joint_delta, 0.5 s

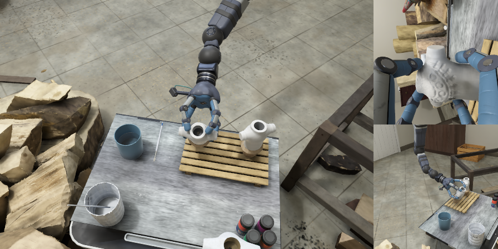R joints 50 -35 101 -30 3 -145, 291 -93 165, 91 -30 -30, 4 76 -65, 75, tips 0 -40 145, 53 -1 146, -1 51 146, -40 0 145. Torso joints 25. Base. Camera 745 -207 815, -59 10 -80, 15 99 1

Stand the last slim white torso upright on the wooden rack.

R223526326737833589485t500507498i471514492m514473493r511501497 B500500500
